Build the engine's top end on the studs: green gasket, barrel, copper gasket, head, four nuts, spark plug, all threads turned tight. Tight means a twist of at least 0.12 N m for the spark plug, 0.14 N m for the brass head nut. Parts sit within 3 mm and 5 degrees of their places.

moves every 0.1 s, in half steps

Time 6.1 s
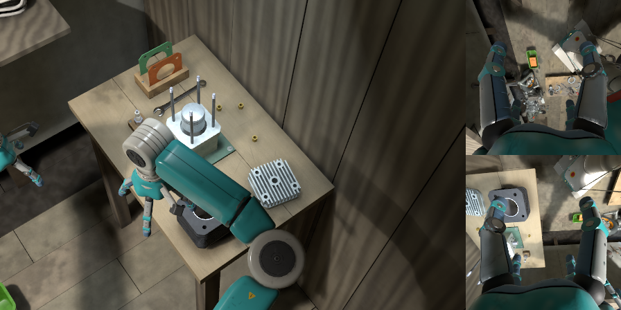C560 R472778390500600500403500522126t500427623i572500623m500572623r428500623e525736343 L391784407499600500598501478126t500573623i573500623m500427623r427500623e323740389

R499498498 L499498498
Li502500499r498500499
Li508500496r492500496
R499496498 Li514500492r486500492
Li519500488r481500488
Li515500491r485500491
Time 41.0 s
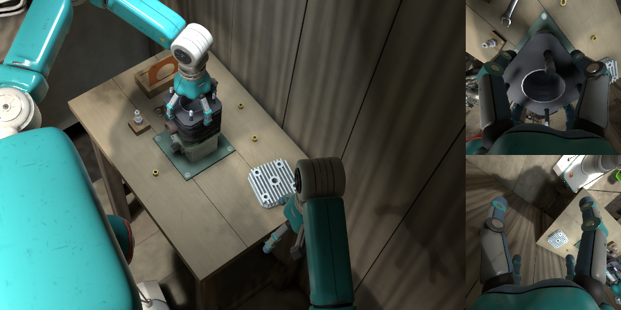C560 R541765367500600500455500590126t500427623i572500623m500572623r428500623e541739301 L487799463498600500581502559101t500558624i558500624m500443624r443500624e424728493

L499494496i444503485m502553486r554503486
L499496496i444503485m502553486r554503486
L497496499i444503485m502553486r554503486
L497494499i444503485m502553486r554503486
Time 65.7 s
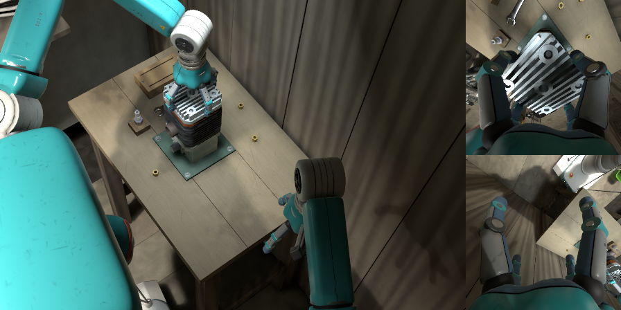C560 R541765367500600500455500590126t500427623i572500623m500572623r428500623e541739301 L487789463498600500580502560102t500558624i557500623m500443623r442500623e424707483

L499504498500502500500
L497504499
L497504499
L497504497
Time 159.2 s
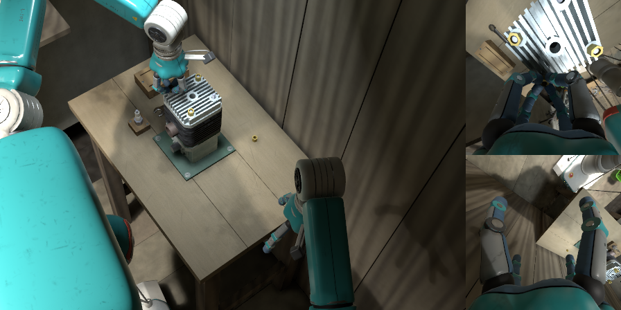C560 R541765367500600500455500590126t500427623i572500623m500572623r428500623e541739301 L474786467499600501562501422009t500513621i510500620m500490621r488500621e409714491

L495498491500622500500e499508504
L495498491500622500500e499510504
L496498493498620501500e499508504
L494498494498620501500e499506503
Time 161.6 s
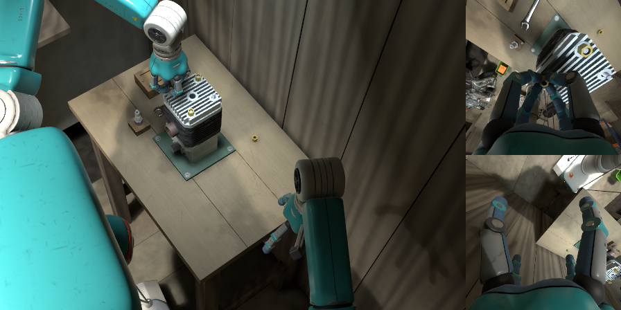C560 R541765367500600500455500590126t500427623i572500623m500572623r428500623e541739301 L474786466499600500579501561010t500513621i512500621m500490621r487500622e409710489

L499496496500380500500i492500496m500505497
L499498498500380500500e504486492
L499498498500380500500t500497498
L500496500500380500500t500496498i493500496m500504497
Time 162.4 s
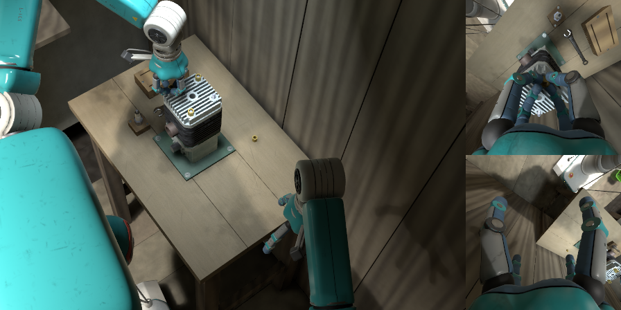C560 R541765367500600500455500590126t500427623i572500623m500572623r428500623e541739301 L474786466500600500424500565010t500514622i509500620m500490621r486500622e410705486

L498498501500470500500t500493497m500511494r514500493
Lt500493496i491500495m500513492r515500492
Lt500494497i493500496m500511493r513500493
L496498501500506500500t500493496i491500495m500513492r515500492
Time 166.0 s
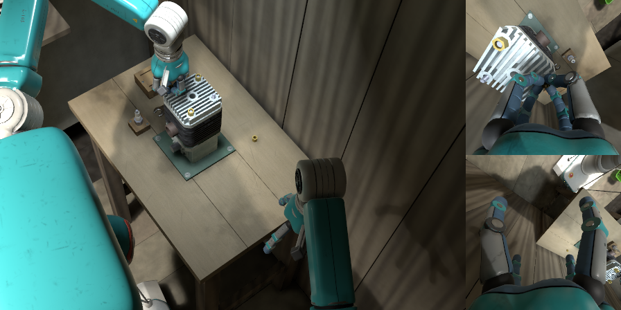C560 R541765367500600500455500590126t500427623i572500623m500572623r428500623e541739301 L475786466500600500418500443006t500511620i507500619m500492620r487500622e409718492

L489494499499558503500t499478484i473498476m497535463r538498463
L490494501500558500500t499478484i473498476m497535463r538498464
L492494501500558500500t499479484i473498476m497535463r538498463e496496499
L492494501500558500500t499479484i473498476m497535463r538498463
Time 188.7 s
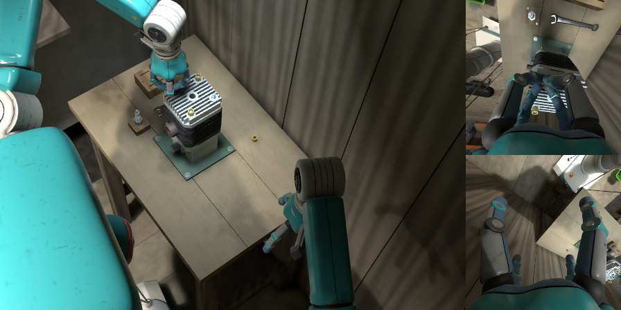C560 R541765367500600500455500590126t500427623i572500623m500572623r428500623e541739301 L474786467500600500499500600006t500508620i509500621m500488622r489500622e409709488

L496494495500558500500i465499466r536499465
L496494495500558500500t500478482i465499467m500537465r536499465
L496494495500558500500
L496494495500558500500
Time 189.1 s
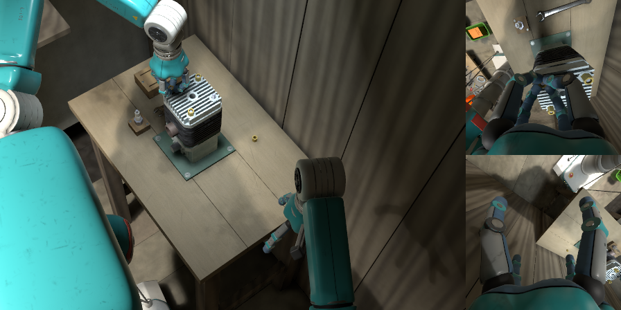C560 R541765367500600500455500590126t500427623i572500623m500572623r428500623e541739301 L474786467500600499542501591006t500508620i509500621m500488622r489500622e409710489

L494494495500558500500i465499466m500538463r536499465
L494494494500558500500i465499466r536499465e498500501
L494494494500560500500i465499467m500537464r536499465e499498498
L494494495500560500500i465499467r536499465
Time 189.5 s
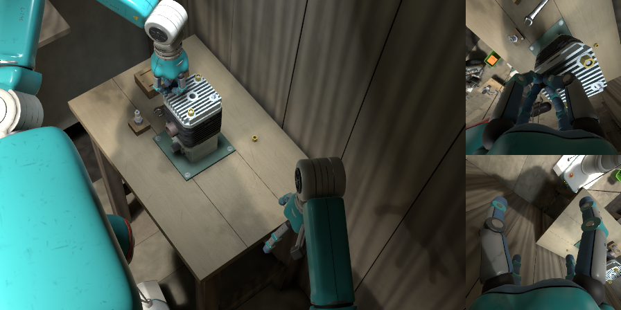C560 R541765367500600500455500590126t500427623i572500623m500572623r428500623e541739301 L475786467500600499576501565006t500508620i509500621m500488622r489500622e409711489

L492494496500558500500i465498466r536498465
L492494496500558500500i465498466m500538463r536498465
L492494496500558500500i465498467r536498465
L492494496500558500500t500478483i465498467r536498465
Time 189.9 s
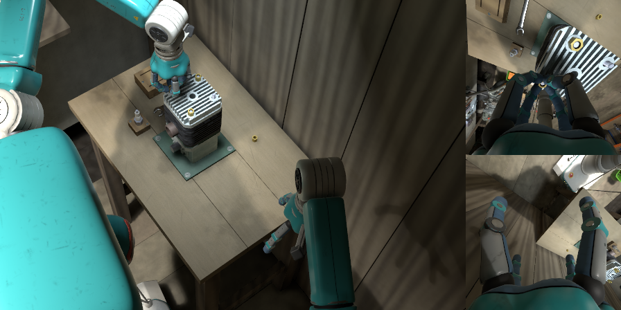C560 R541765367500600500455500590126t500427623i572500623m500572623r428500623e541739301 L475786467500600499597501526006t500508620i509500621m500488622r489500622e409712490

L492494496500558500500i465498467r536498465
L491494497500558500500i465498467r536498465e498500501
L491494497500560500500i465498466r536498465e497496499
L491494499502560499500i465498467r536498465
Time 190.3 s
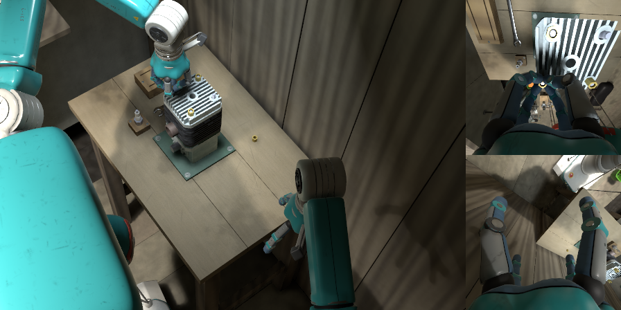C560 R541765367500600500455500590126t500427623i572500623m500572623r428500623e541739301 L475786466499600499599500483006t500508621i510500621m500488622r489500622e409713490

L491494499500558500500i465498467m500538462r536498465
L491494499500550500500t500478482i465498467r537498465
L493494498500536500500i465498467m500537463r536498465
L495494497500524500500t500476481i465498467r536498466
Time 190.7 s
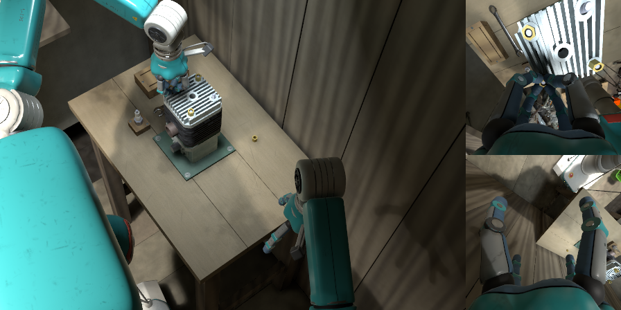C560 R541765367500600500455500590126t500427623i572500623m500572623r428500623e541739301 L474786466500600499586500450007t500510621i510500621m500490621r490500621e409714490

L497496499500494500500i465498467r536498466
Li465498467r536498466
Li465498467r536498466
Li465498467r536498466
Li465498467r536498466
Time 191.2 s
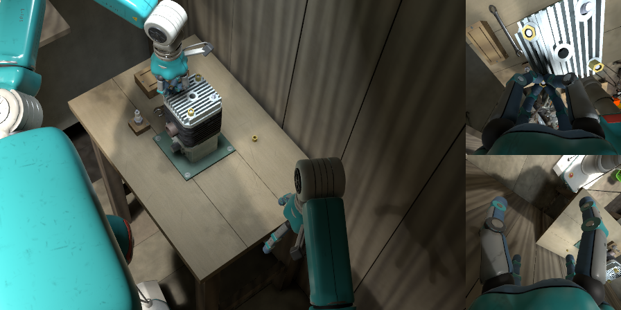C560 R541765367500600500455500590126t500427623i572500623m500572623r428500623e541739301 L474786466500600499588500452007t500510621i510500621m500490621r489500621e409714491

Lt500483489i474498481m500527479r527498480
L497494499t500496498i493499497m500508497r507499497
Lt500501500i501500500m500499500r499500500
L497492499t500502500i502500500m500498500r498500500
L497488499t500503499i502500499m500497499r497500499
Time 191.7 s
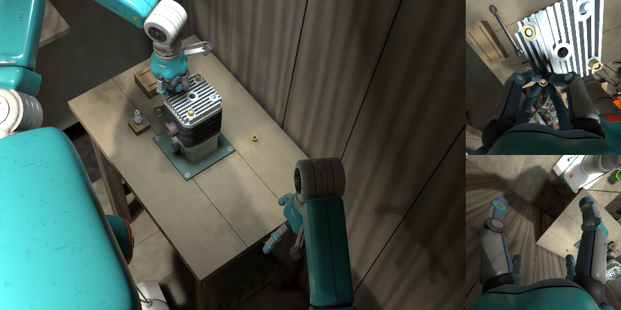C560 R541765367500600500455500590126t500427623i572500623m500572623r428500623e541739301 L474785466499600499588500452012t500513622i513500623m500487622r487500622e409714490

L497472499500496500500t500504499i504500499m500496499r496500499
L497458499500486500500t500506500i506500500m500495500r495500500
L499448498502460499500t500505501m500495501r495500501
L510452499503432501500i504500501
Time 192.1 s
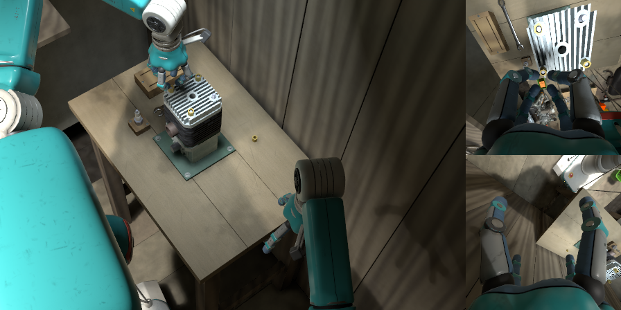C560 R541765367500600500455500590126t500427623i572500623m500572623r428500623e541739301 L475777466500600500596500472023t500518622i518500622m500482622r482500622e407712490

L531466499503412503500t500502501m500498501r498500501e534472483
L552484498505402503500t500501501e556472478
L562492497506396500500m500499501r499500501e565478475
L565496498506396500500e567484472
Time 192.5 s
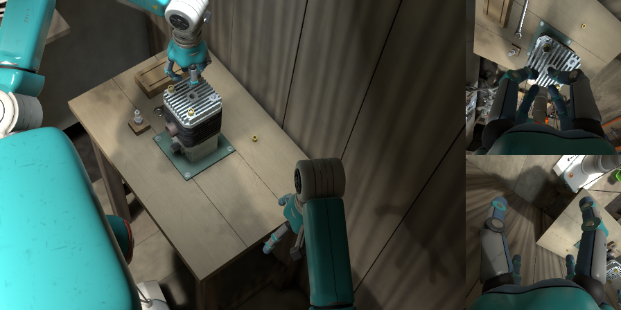C560 R541765367500600500455500590126t500427623i572500623m500572623r428500623e541739301 L486774466497600503590501543025t500520623i519500623m500481623r481500623e417706485

L565498498506396498500e568486470
L566498498506396498500e569486465
L566496498508396498500
L567498500508396498500
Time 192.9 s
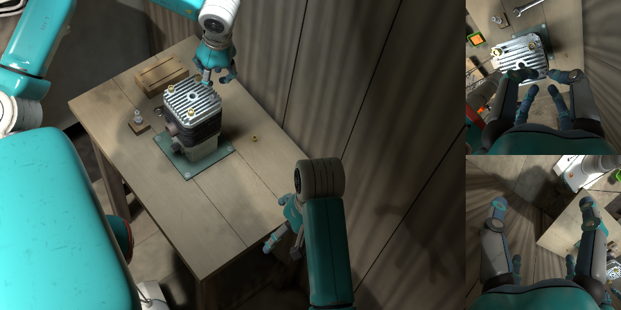C560 R541765367500600500455500590126t500427623i572500623m500572623r428500623e541739301 L501774466495600505534496594026t500520623i519500623m500480623r480500623e432703478

L566500498507396496500
L565504498509396495500
L563510499511396494500
L563522499510396493500
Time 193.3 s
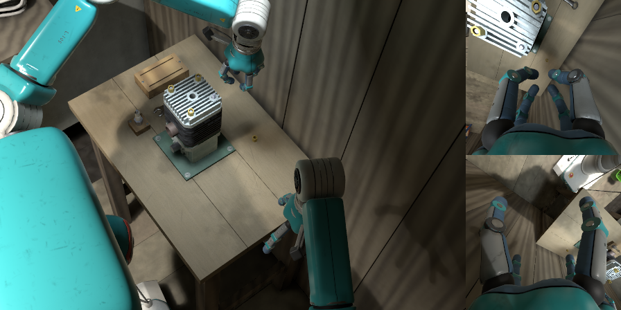C560 R541765367500600500455500590126t500427623i572500623m500572623r428500623e541739301 L515776466493599508458490590026t500520623i519500623m500480623r480500623e447705468

L561540500510398493500
L554560499508406493500
L539580498506424494500
L523594499506444494500e541546478
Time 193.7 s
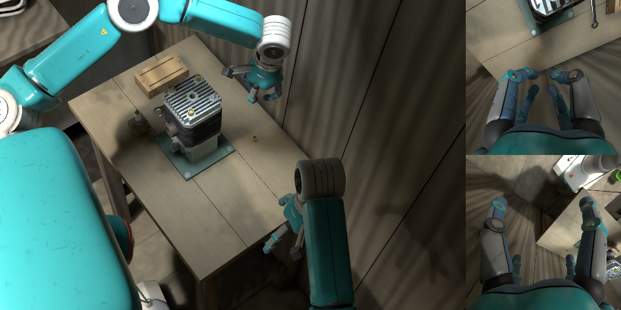C560 R541765367500600500455500590126t500427623i572500623m500572623r428500623e541739301 L526791466492599510412488547026t500520623i519500623m500480623r480500623e460714461

L510600499505464496500
L502600499503478497500
L498602501501484497500
L497600499501486497500
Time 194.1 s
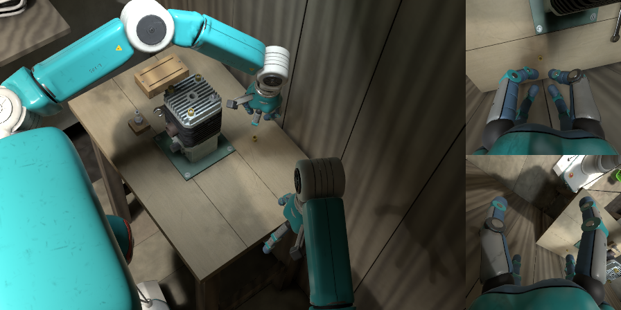C560 R541765367500600500455500590126t500427623i572500623m500572623r428500623e541739301 L527814466492599511405489531026t500520623i519500623m500480623r480500623e466725459

L499596498501486497500
L499584498502486499500
L498564501502490499500
L498540501501494497500e513526488
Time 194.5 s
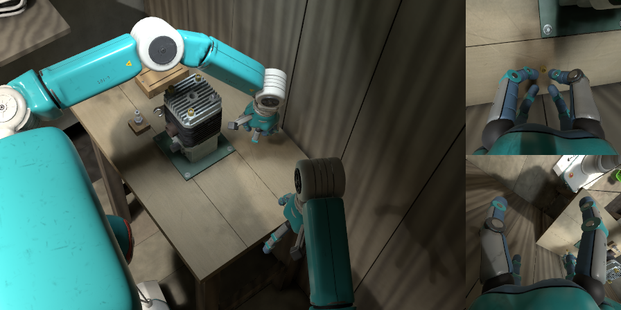C560 R541765367500600500455500590126t500427623i572500623m500572623r428500623e541739301 L527831466491599511403489522026t500520623i519500623m500480623r480500623e470737457

L498516501
L499500498
hold
hold
L498504501504508505500
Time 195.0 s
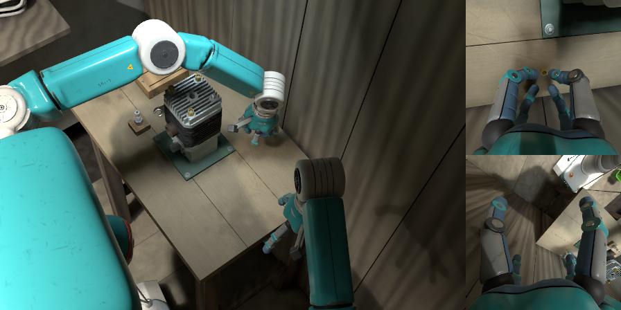C560 R541765367500600500455500590126t500427623i572500623m500572623r428500623e541739301 L527832466492599511403490522026t500520623i519500623m500480623r480500623e471738456

L498514501505516509500m500501499r501500499
L496524501505516509500t500496499i495500499m500506498r506500498
L499526503504514507500t500497500i498500500m500504500r504500500
L498526501503508503500t500496500i496500500m500504500r504500500
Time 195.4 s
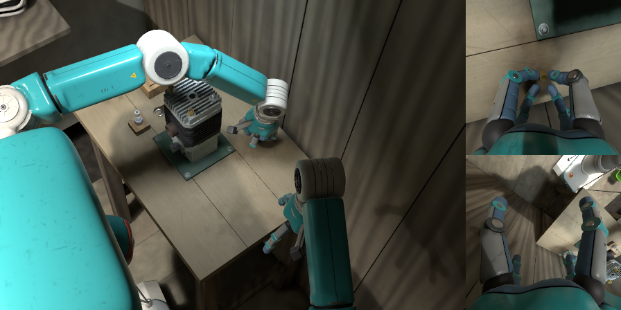C560 R541765367500600500455500590126t500427623i572500623m500572623r428500623e541739301 L526837467487598516407483532020t500517623i517500622m500484622r484500622e473744453

L497522499t500496501i497500501m500503501r503500501
L498512501t500496500m500504500r504500500
Lt500496500i496500500m500504500r504500500
Lt500497499i496500499m500504499r504500499
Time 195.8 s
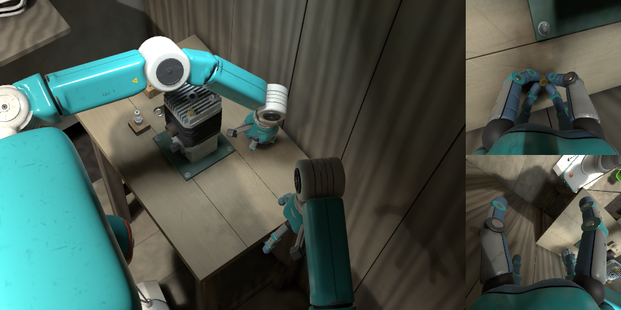C560 R541765367500600500455500590126t500427623i572500623m500572623r428500623e541739301 L526841467487598516407483532013t500513623i514500623m500487623r487500623e473747453

Lt500494497i491500496m500509496r509500496
Lt500492496i489500494m500511494r511500494
Lr511500494
L497494499t500493496i491500495
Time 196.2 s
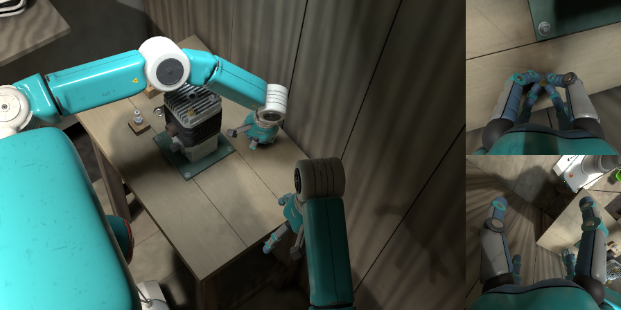C560 R541765367500600500455500590126t500427623i572500623m500572623r428500623e541739301 L526841467487598516407483532009t500512623i511500622m500489622r489500623e473747453

L497480499
L498458501
L500434500500504500500
L497416499497506499500
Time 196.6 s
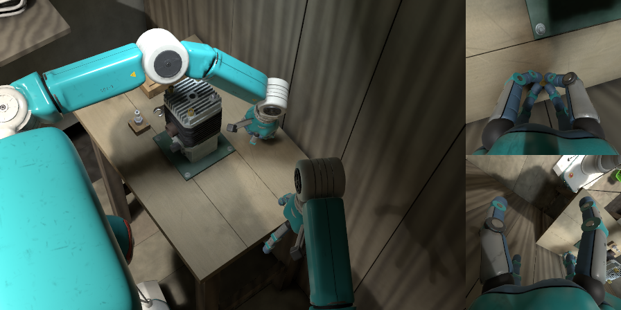C560 R541765367500600500455500590126t500427623i572500623m500572623r428500623e541739301 L526833467488598516407483533009t500512622i512500622m500489622r489500623e472741454

L497402499497506499500
L497394499497508499500
L497392499497508499500
L497394499497508499500
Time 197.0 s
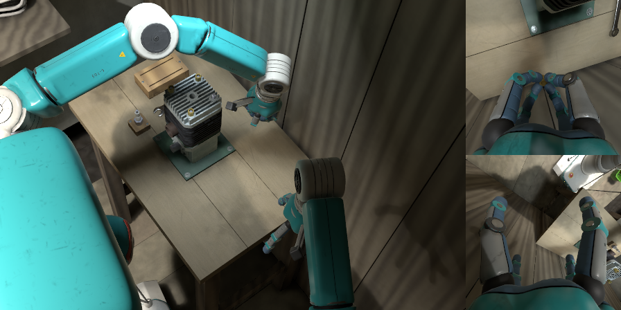C560 R541765367500600500455500590126t500427623i572500623m500572623r428500623e541739301 L526811467490598515409485539009t500512622i511500622m500489622r489500622e467724456

L497394499497508499500
L497394499497508499500
L496394499497508499500
L491396499497508499500
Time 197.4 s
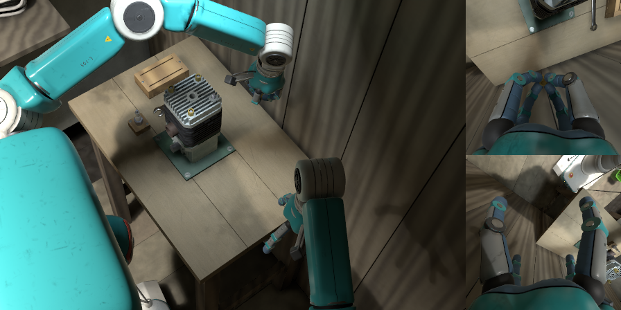C560 R541765367500600500455500590126t500427623i572500623m500572623r428500623e541739301 L526789467492599514412486545009t500512622i511500622m500489622r489500622e462712457

L469406495497508499500
L442422489497510499500
L417450484497510499500
L404480482497508499500
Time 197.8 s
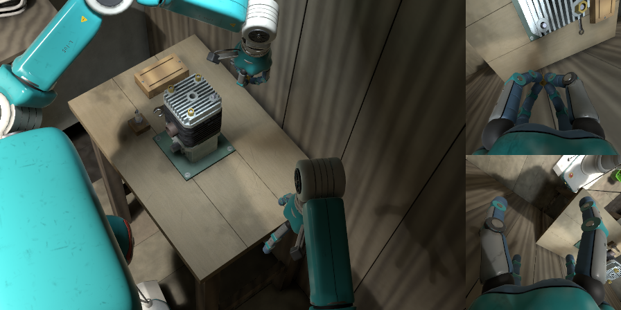C560 R541765367500600500455500590126t500427623i572500623m500572623r428500623e541739301 L515773465494599512415489551009t500512622i511500622m500489622r489500622e449699460

L405502484497508499500
L417512484497506499500t500492496i490500494m500511493r512500493
L451524491498504501500i489500494m500512493
L482530495498504501500
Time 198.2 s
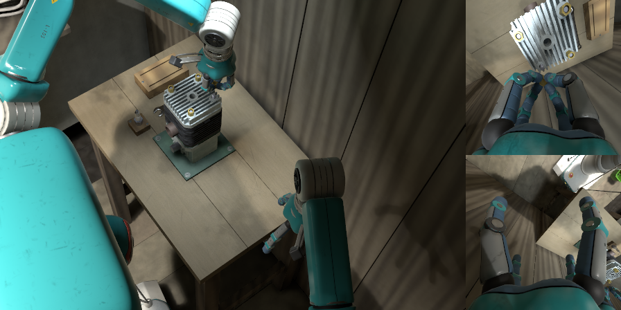C560 R541765367500600500455500590126t500427623i572500623m500572623r428500623e541739301 L499775462496599511417491555009t500511622i511500622m500489622r489500622e436693466

L497522499
hold
L497498499
hold
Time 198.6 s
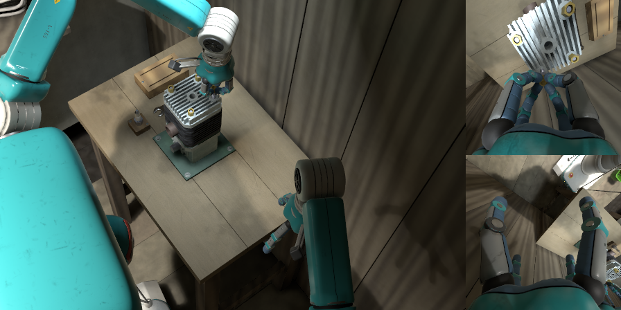C560 R541765367500600500455500590126t500427623i572500623m500572623r428500623e541739301 L499778462496599510418491556009t500512622i511500622m500489622r489500622e436694466

hold
hold
L500498500
hold
hold
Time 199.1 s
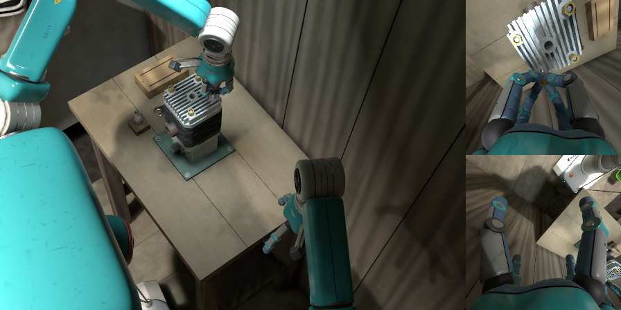C560 R541765367500600500455500590126t500427623i572500623m500572623r428500623e541739301 L499779462496599510418491556009t500512622i511500622m500489622r489500622e437694466

L498500501
L498502501
L498506501501500502500
L498506501
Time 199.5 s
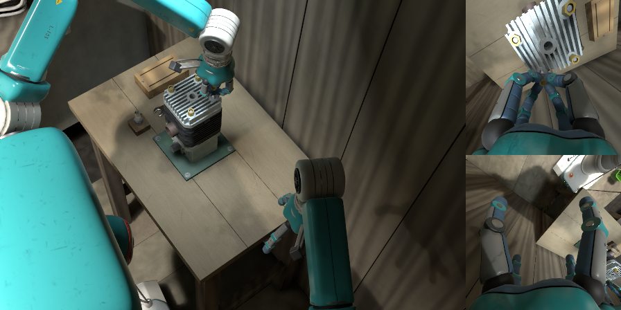C560 R541765367500600500455500590126t500427623i572500623m500572623r428500623e541739301 L499780462495599511418490556009t500512622i511500622m500489622r489500622e437694466

L499506503
L499506503
L498508501501500502500
L498508501
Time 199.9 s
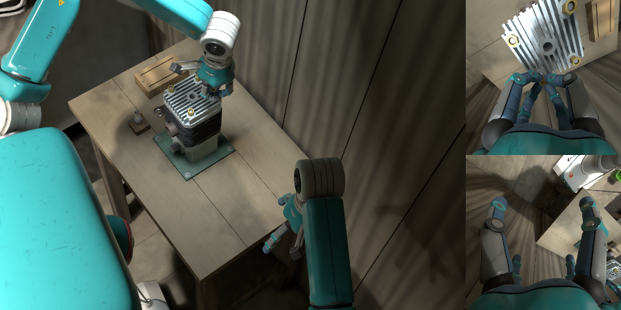C560 R541765367500600500455500590126t500427623i572500623m500572623r428500623e541739301 L499782462494599511418489556009t500512622i511500622m500489622r489500622e438695466

L500506500
L497506499
L497508499
L497508499
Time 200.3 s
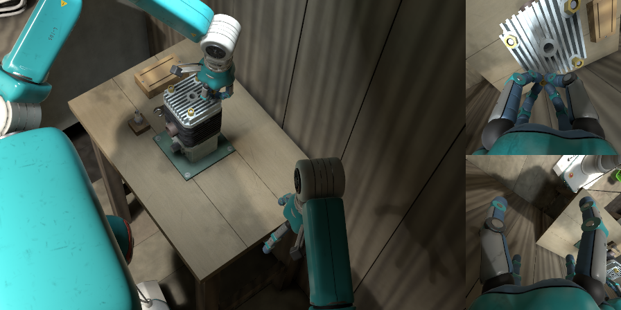C560 R541765367500600500455500590126t500427623i572500623m500572623r428500623e541739301 L499784462494599511418489556009t500512622i511500622m500489622r489500622e439696467

L498508501
L497506499t500491495i489501494r513501493
L497496499t500490494i488501493m500514492r514501492
Li488501493r514501492
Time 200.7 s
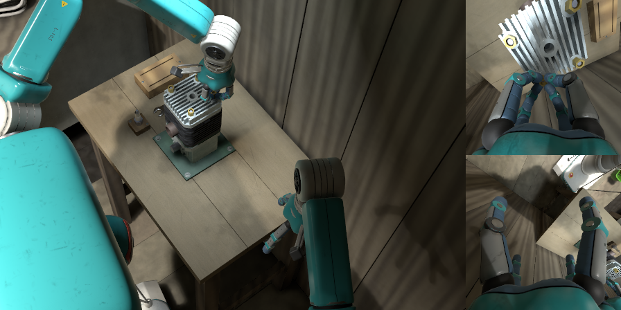C560 R541765367500600500455500590126t500427623i572500623m500572623r428500623e541739301 L499785462494599511418489556009t500511622i511500622m500489622r489500622e440696467

Li488501493r514501492
Li488501493r514501492
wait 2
Lt500494497i492501496m500509495r509501495
Lt500498499i498500499m500502499r502500499
Lt500501500i501500500m500499500r499500500
Lt500502500i502500500m500498500r498500500
Lt500503500i503500500m500498500r498500500
Li502500500
Lt500501500i501500500
Lt500501500m500498500r499500500
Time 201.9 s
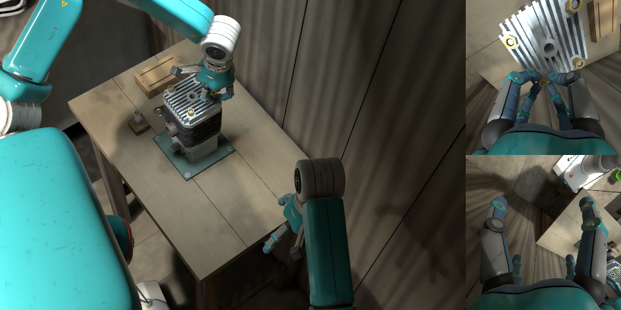C560 R541765367500600500455500590126t500427623i572500623m500572623r428500623e541739301 L499785462494599511418489556015t500515622i515500622m500486622r486500622e439696467

L498498501499500498500t500501500i501500500r498500500
L498496501494500495500t500502501i502500501m500498501
L498496501489500493500t500497501i497500501m500503501r503500501
L496496501485500492500i497500501r503500501
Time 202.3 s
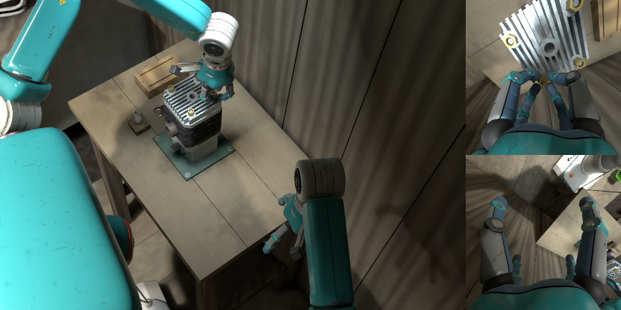C560 R541765367500600500455500590126t500427623i572500623m500572623r428500623e541739301 L499785463497600507418493556018t500516623i515500623m500485623r485500623e437697469

L496498501485514492500t500495500i496500500m500505500r504500500
L497498499492560496500t500497499i496500498m500505498r504500498
L497498499499600498500t500493496i490500494m500511494r510500494
L497498499500618500500t500489494i484500491m500517490r516500491
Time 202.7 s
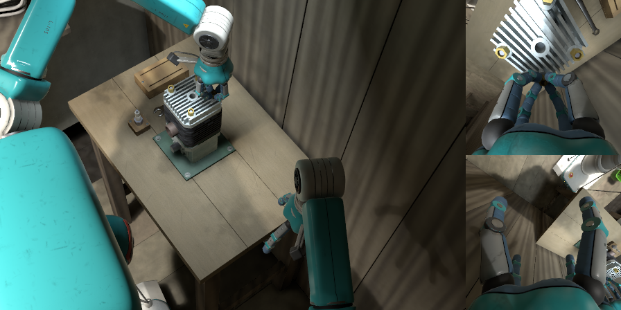C560 R541765367500600500455500590126t500427623i572500623m500572623r428500623e541739301 L499785463501600500446500584011t500512623i512500622m500488623r488500622e434701475

L497496499500620500500t500488493i484500491m500518489r516500491
L497496499502620499500t500488493i484500491m500518489r516500490
L497496499502620499500r516500490e496518514
L497496499502620499500r517500490
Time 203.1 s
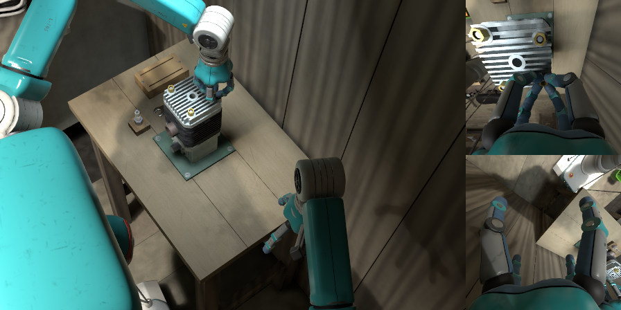C560 R541765367500600500455500590126t500427623i572500623m500572623r428500623e541739301 L499785463500600500532500595009t500511622i510500622m500489622r489500622e433706479

L497496499500620500500
L497496499500620500500
L497496499500620500500e499516511
L497496499501620497500
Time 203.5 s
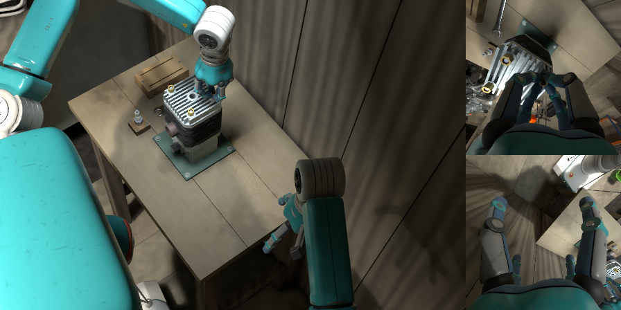C560 R541765367500600500455500590126t500427623i572500623m500572623r428500623e541739301 L499785463499600500594501534009t500511622i510500622m500489622r489500622e432710482

L497496499499620498500
L497496499500622500500e501516508
L497496499502620499500
L497496499502620499500
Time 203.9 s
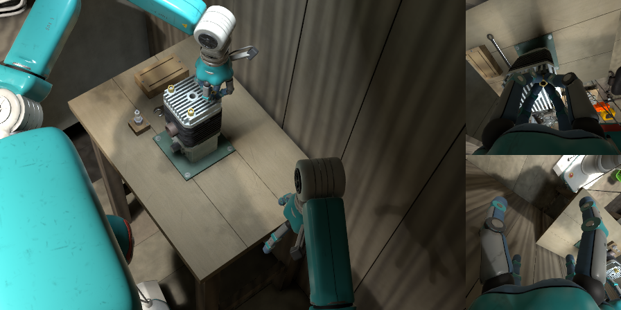C560 R541765367500600500455500590126t500427623i572500623m500572623r428500623e541739301 L499785463500600500585500448009t500511622i511500622m500489622r489500622e432714484

L497496499500620500500
L497496499500620500500e500514506
L497496499499620498500
L497496499501620497500e499510504
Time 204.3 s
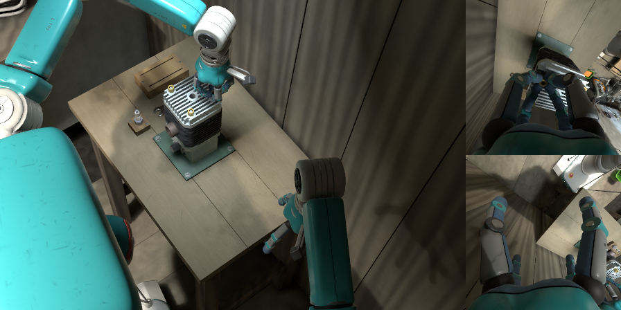C560 R541765367500600500455500590126t500427623i572500623m500572623r428500623e541739301 L499785463499600500513500401009t500511622i511500622m500489622r489500622e432718486

L497496499502622499500
L497496499502622499500
L497496499500620500500t500492495i489500494m500512493r510500494e498514507
L497496499500620500500t500498499i497500499m500503499r503500499
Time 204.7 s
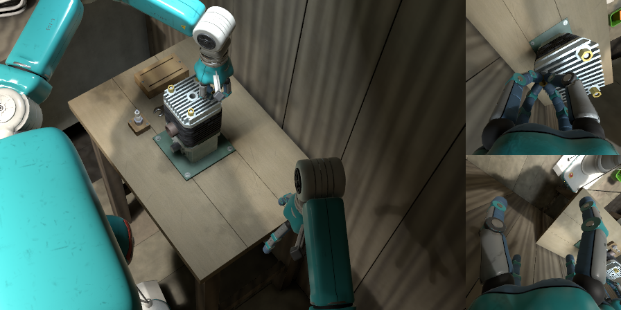C560 R541765367500600500455500590126t500427623i572500623m500572623r428500623e541739301 L499785463500600500430500428009t500511622i511500622m500489622r489500622e432721487

L497496499500590500500t500501500i501500500m500499500r499500500
L497496499500502500500t500502500i502500500m500498500r498500500
L497498499500420500500t500503500i503500500m500497500r497500500e502486493
L499498498500386500500
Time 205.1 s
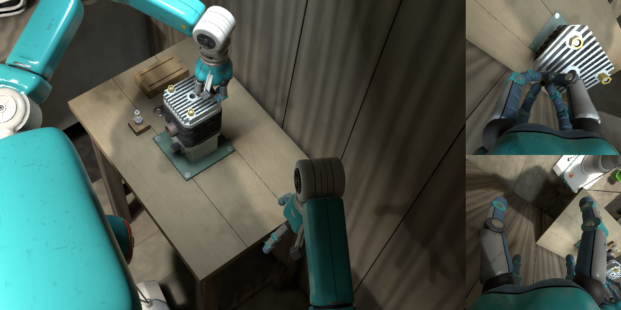C560 R541765367500600500455500590126t500427623i572500623m500572623r428500623e541739301 L499785463500600500424500435014t500514623i514500623m500486623r487500622e432721487

L499496498500380500500m500498500
L498496501498380501500t500501500i501500500
L498498501498380501500t500502500i502500500m500499500r498500500e500484494
L497498499500378500500m500499500
